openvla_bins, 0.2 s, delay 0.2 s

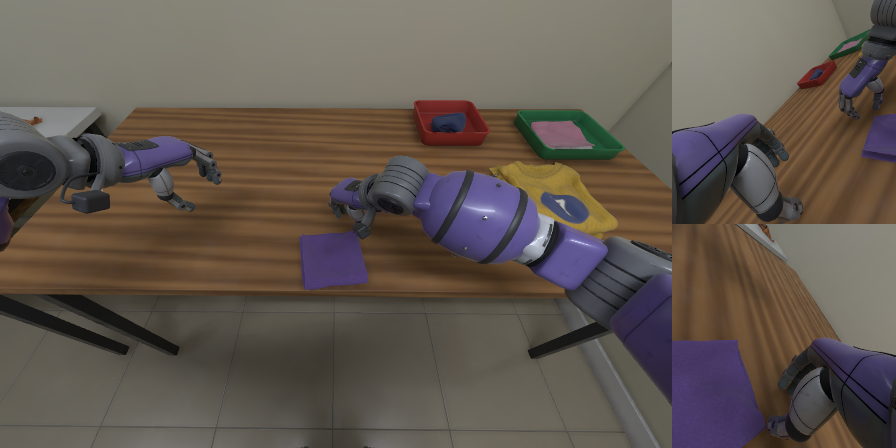R 28 -12 597, 8 50 86, -69 -60 41, 35, tips 15 22 124, 21 72 125, 4 72 125, -12 72 122. L -241 -59 464, 12 45 88, -49 80 -35, 49, tips 15 -15 124, 21 -79 125, 3 -80 126, -13 -80 122. Base. Head 0 52. Camera 505, 0 -62 -78

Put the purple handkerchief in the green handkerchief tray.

127 135 118 125 135 139 101 128 127 128 128 129 128 128 129 128 128 128 128 128 128 128 128 128 128 131 128 128 128 128 128 128 128 128 128 128 128 128 128 128 128 128 128
